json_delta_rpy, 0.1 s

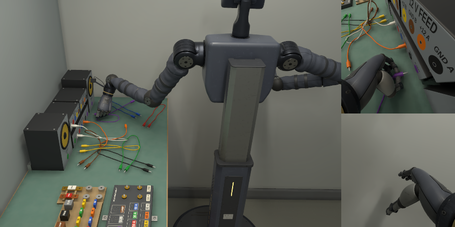R 448 -253 203, 71 0 -71, 71 0 71, 96, tips 15 -12 123, 21 106 124, 4 106 125, -13 107 122, -28 104 102. L 330 694 13, 23 41 -88, 96 3 26, 2, tips 17 -34 106, 19 -56 108, 6 -46 62, -10 -43 55, -22 -42 51. Base. Camera -1297 324 929, 88 -3 -48, -2 -100 2

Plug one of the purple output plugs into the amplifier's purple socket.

{"left": {"position": {"x": -0.3, "y": 5.5, "z": 0.6}, "rotation": {"roll": -0.4, "pitch": 0.1, "yaw": 0.7}, "grip": 0.00}}
